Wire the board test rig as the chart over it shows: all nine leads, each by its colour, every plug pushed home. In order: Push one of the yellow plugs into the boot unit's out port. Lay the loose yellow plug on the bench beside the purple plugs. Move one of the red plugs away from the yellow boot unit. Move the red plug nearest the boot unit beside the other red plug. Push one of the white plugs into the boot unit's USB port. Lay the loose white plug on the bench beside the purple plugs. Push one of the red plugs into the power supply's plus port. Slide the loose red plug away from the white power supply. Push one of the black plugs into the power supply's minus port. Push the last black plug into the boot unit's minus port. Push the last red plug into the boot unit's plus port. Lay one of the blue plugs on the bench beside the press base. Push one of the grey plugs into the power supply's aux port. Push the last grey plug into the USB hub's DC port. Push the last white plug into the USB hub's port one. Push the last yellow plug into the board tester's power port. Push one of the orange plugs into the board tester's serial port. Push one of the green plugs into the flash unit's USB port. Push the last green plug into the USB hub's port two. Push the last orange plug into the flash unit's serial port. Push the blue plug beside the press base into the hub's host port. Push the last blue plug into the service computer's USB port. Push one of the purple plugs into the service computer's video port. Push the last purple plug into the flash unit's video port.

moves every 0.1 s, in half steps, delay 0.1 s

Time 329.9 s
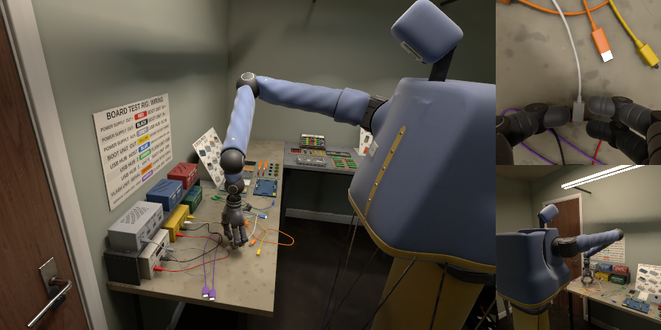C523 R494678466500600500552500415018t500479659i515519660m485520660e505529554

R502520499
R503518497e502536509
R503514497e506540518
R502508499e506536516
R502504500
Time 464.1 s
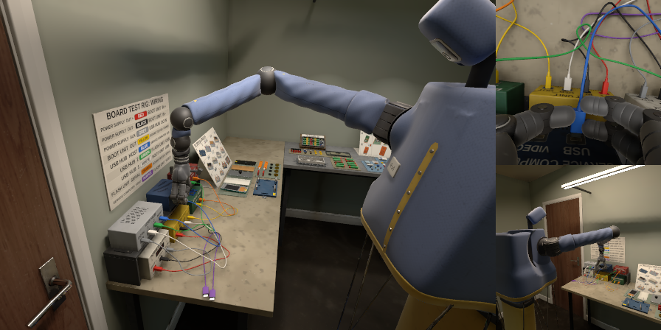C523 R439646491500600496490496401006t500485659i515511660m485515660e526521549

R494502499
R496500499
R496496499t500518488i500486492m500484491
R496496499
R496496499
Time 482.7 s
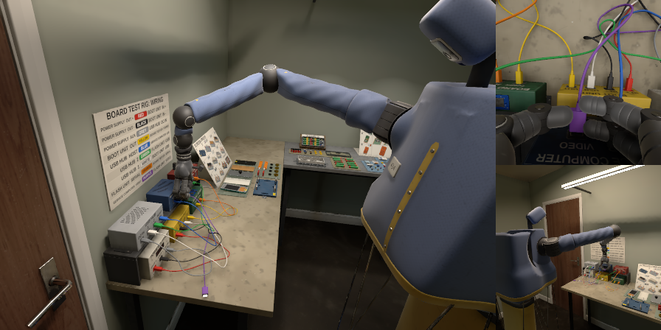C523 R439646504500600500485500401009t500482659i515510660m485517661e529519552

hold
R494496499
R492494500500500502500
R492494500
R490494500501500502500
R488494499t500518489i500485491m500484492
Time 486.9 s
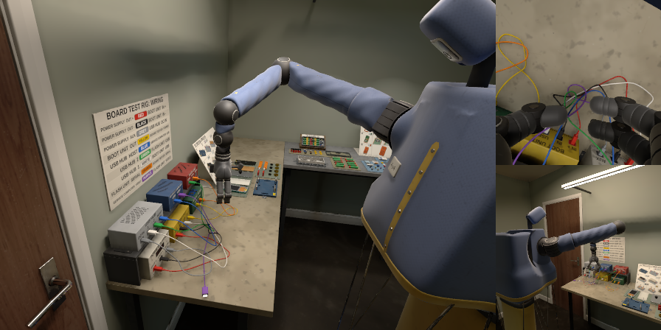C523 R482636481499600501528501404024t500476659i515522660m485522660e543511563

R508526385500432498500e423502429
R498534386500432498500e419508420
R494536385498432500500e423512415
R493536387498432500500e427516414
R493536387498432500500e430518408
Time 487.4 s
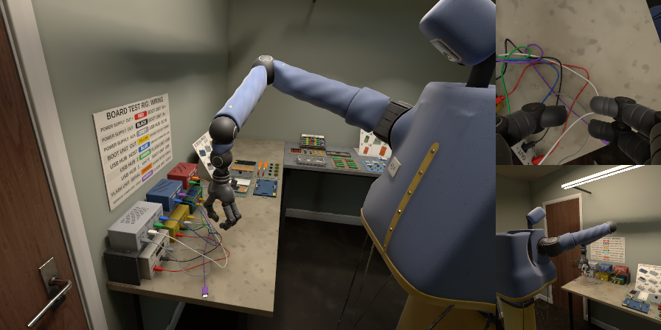C523 R483646449500600501581500441024t500476659i515522660m485522660e522511541

R493540389498434500500e434522403
R487552396500440502500e439532406
R480564406500446502500e445544414
R477570426498454501500e456550427
R475570444498462501500e466546438
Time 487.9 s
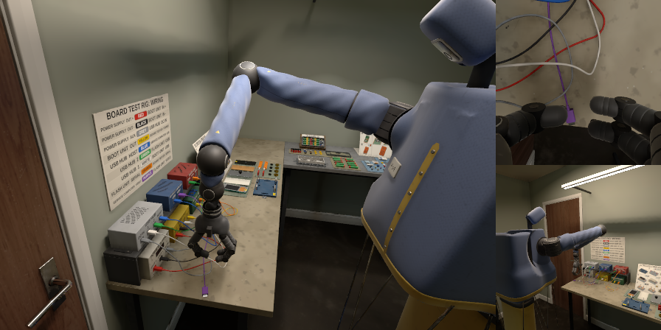C523 R478661421501600501600499496024t500476659i515522660m485522660e503517512

R480560458498474501500
R485544469500484502500
R494522484499492504500
R500506494
R502498499
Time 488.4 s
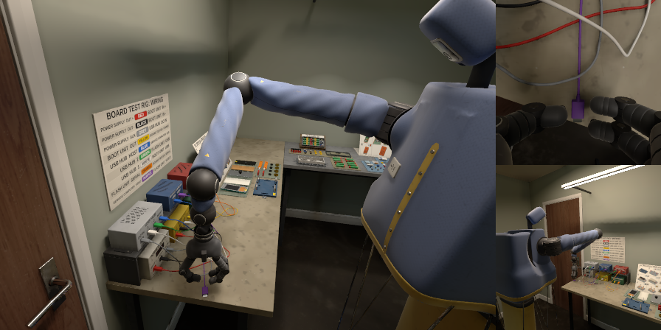C523 R474674413500600500599500515024t500476659i515522660m485522660e496526500

R502498499500500500500
R500498498
R500500498
R503512495500498500500
R504524493500494500500
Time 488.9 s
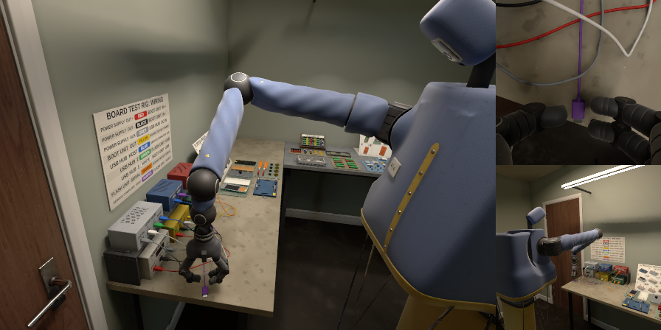C523 R474674413500600500599500515024t500476659i515522660m485522660e496527500

R503528495
R503526497
R502522499
R502518500
R502510499
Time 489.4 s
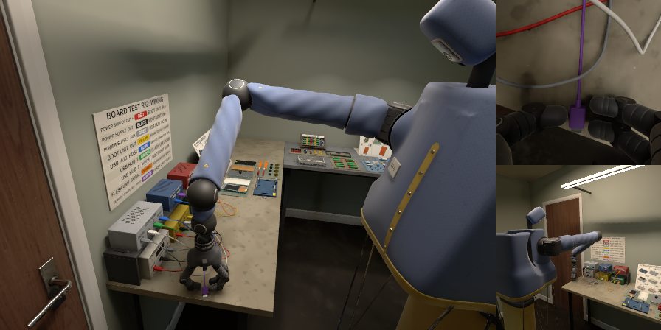C523 R474681412500600500598500518024t500476659i515522660m485522660e495532498

R500504498
R500500498
hold
hold
Rt500505500i500495500m500495500
hold
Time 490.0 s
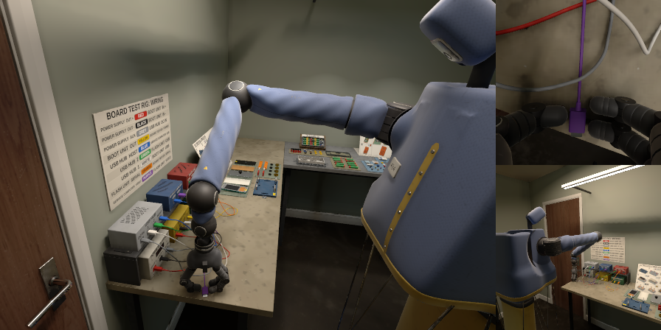C523 R474683412500600500598500518024t500476659i515522660m485522660e495534498

Ri500495500m500495500
Rt500503500i500495500m500495500
Rt500498500i500495500m500499500
R502498499i500495500
Ri500495500
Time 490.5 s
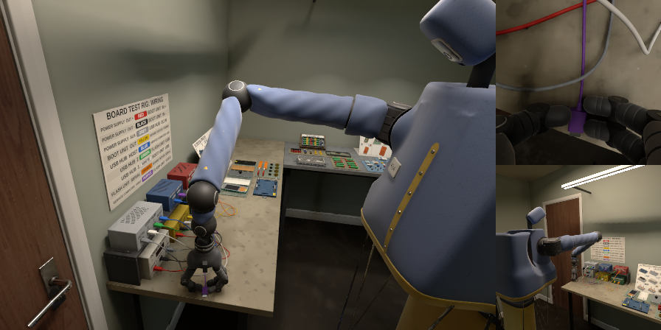C523 R474683412500600500598500518014t500480659i515514660m485517661e495534498

Ri500495500
Ri500495500
Rt500505498i500498498m500497498
hold
Rt500505498m500496499
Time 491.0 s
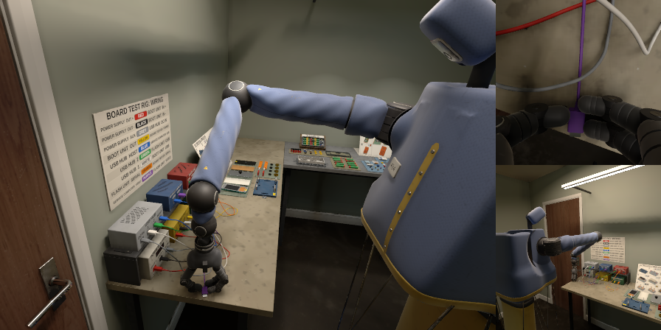C523 R474683412500600500598500518011t500480658i515509660m485517660e495534498

Ri500498499
Rt500504499i500497499m500496499
R502492499t500505498i500496498
R502484499m500495498
R502476499e502482500
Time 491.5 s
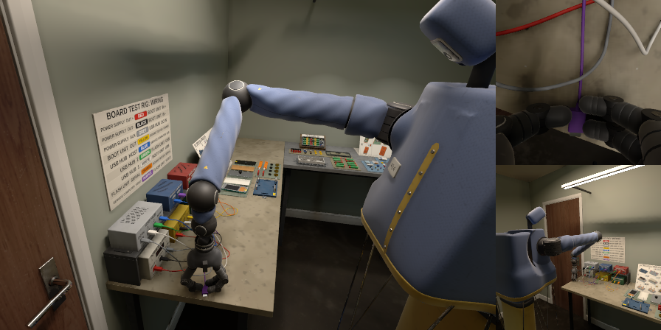C523 R474683412500600500598500518010t500481659i515510660m485516660e495533498

R502472499t500507497i500495498m500494498
R501468496
R500466498t500508496i500494497m500493497
R502474499
hold
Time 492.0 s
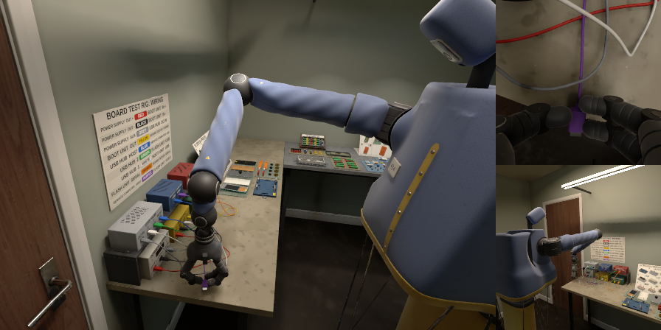C523 R474675412500600500598500518009t500481659i515510660m485516660e496527499

Rt500509495i500493496m500492496
hold
hold
R533494494500504500500t500510494i500492495m500491495
R569494488500508500500
R594492487500514500500t500512494i500490495m500489495e501504504
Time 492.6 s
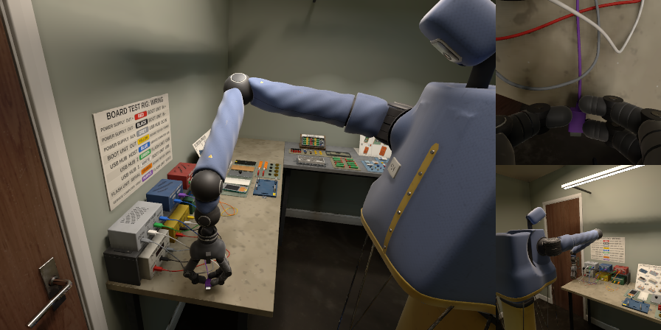C523 R479674411500600500599500516009t500481659i515510660m485516660e496527500

R606492488500518500500e500504500
R610492499500518500500
R610494513500520498500t500513492i500490494m500488494
R605494533500522498500e512508536
R599494550500524498500
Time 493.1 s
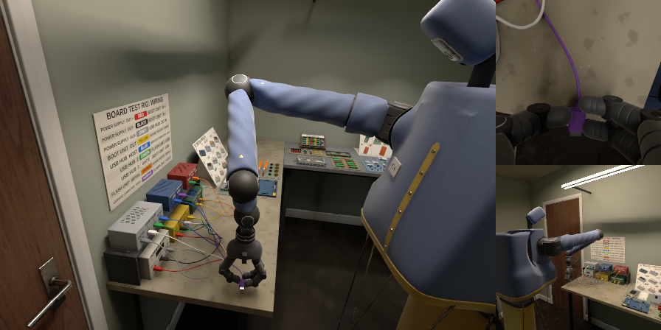C523 R505672411500600500600500500009t500481659i515509660m485516661e497529502

R589492564501526496500t500515491i500489493m500487493
R576492577501528496500
R551492593500528498500e551498601
R529494604500528498500t500516490i500488492m500486492e567494620
R518492608500530498500e579490627
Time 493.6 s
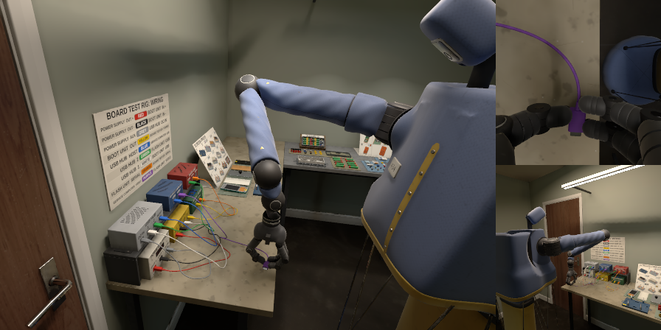C523 R527671432501600500597499475009t500481659i515509660m485516661e505529522

R515490611500530498500
R510488610500530498500t500517489i500487492m500485492
R508484609502532499500e609492616
R504476608502532499500e617484608
R496468604500532498500e627484602
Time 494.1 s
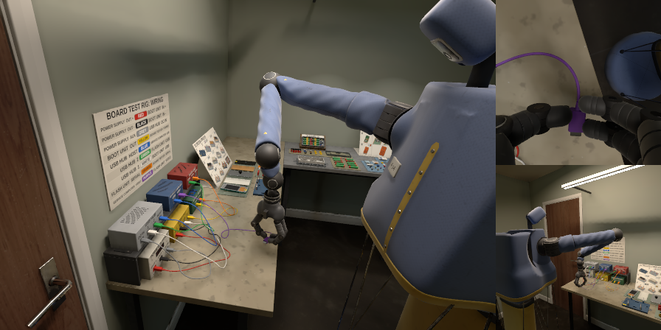C523 R531668466502600499583498445009t500481659i515509660m485516661e532527556

R493462603500534498500e628484590
R491462603502534500500e630490582
R491460603502532500500e630500572
R490460605502532499500e625506560
R482460603502532499500e615510550
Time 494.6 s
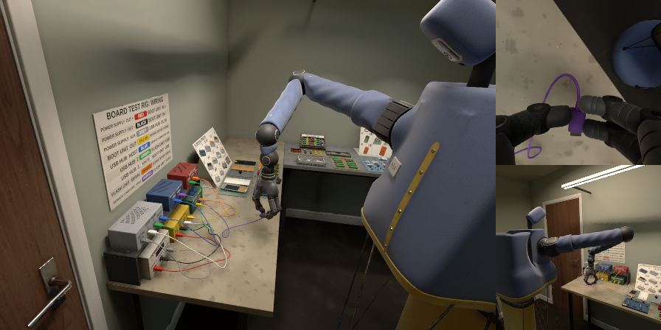C523 R529659492502600497564497424009t500481659i515509660m485516661e568524581

R473460598502532499500e605526543
R460458593502532499500e581532531
R450458591502530499500e553518518
R441456586502530499500e532502510
R438456583502530500500t500518489i500486492m500484491e521498505
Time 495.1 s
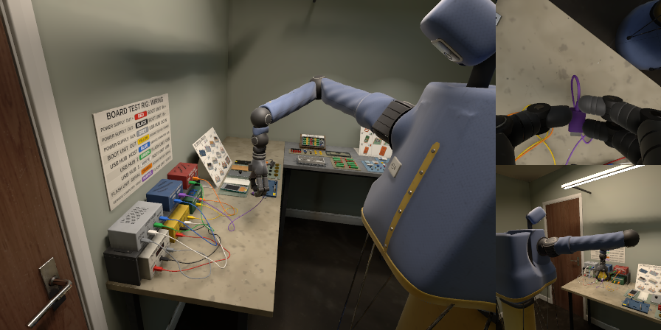C523 R518647522502600495535495407009t500481659i515509660m485516661e594530591

R440456584502528500500e510494500
R440458584502526500500e500490498
R431464578502526500500
R419474568502524500500
R406490553502522500500
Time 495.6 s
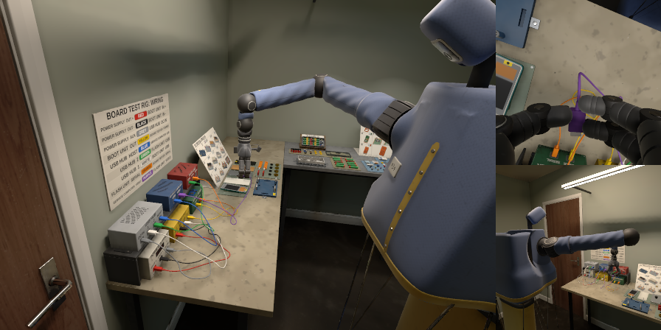C523 R499637546501600494509494401009t500481659i515509661m485516661e597527592

R398504536502522500500e420480474
R394512529504520501500e409480467
R395514525503518503500e408486463
R402514521501514502500e413494462
R409514516501508502500e420504464
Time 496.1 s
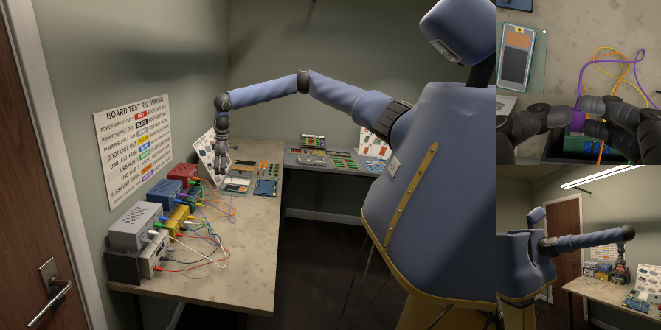C523 R471640556501600494490494401009t500481660i515509661m485516661e575522584

R425512510501504502500e430506466
R445510505e447506472
R471504499e471506484
Re485504492
R501496496
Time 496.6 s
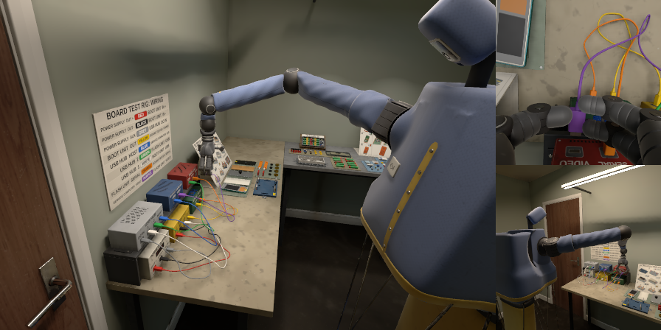C523 R456644559501600494487495401009t500481660i515509661m485516661e559522576

R500496498501500502500
R500498498
hold
R499496498
R488498499502502500500
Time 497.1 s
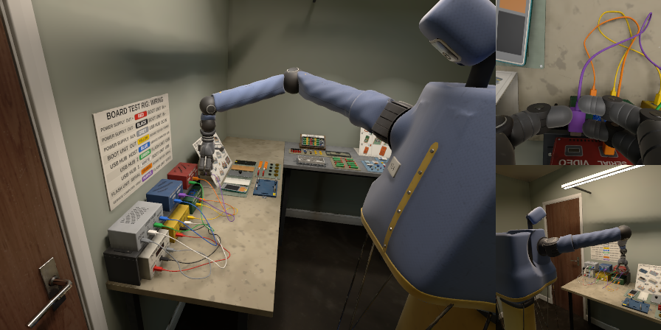C523 R455644559500600495487495401009t500481660i515509661m485516661e559522576

R478500499502504499500
R476502498500504498500
R479502501
R485502500
R490502500
